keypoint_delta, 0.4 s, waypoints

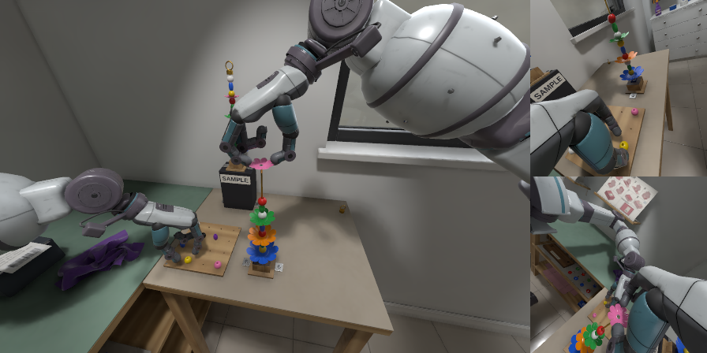R -9 151 312, 0 100 0, -100 0 -9, 20, tips 24 30 134, 26 85 136, 9 55 83. L -217 421 317, 7 99 -12, -86 0 -50, 14, tips 21 -34 153, 23 -82 155, 9 -54 93. Base. Head 10 30. Camera 1268, 0 50 87, 100 0 0

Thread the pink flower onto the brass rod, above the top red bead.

R500509500485500498515500501t500504498i500496499m500500500 L500500500504500502496500498t500500500i500501500m500500500 B500500500
